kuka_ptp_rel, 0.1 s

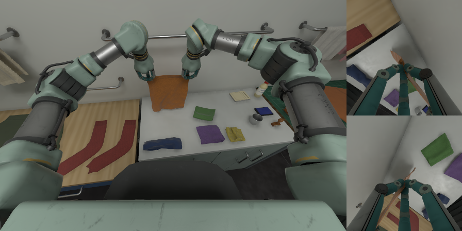R joints 98 19 -92 76 -130 95 26, 663 -82 728, 37 3 -93, -92 -7 -37, 0, tips 0 -8 148, 5 4 147, -5 5 148. L joints 84 24 -68 84 104 -121 -80, 644 133 732, 37 2 -93, 92 8 37, 0, tips 0 7 148, 4 -6 148, -6 -5 148. Torso joints 466. Base. Head 0 52. Camera 104 0 1094, 62 0 -79, 0 -100 0

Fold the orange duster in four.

R: PTP_REL {A1 -0.50, A2 0.82, A3 -0.14, A4 2.14, A5 -0.66, A6 -0.13, A7 1.48}
R: GRIP(19.4)
L: PTP_REL {A1 -0.57, A2 0.69, A3 -0.47, A4 2.04, A5 -0.11, A6 0.14, A7 1.33}
L: GRIP(20.7)
